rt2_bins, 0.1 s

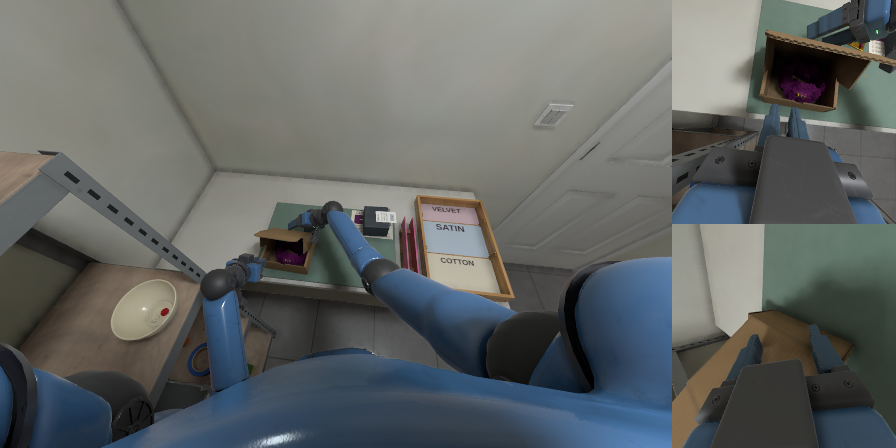R 647 85 110, 25 64 -73, 12 -77 -63, 68. L 461 210 198, 61 -18 -77, -28 -96 0, 16. Base. Head -7 55. Camera 101 -9 896, 57 -7 -82, -12 -99 0

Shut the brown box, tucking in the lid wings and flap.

0 128 128 128 128 128 128 71 128 115 139 130 136 128 228 128 128 128 128 128
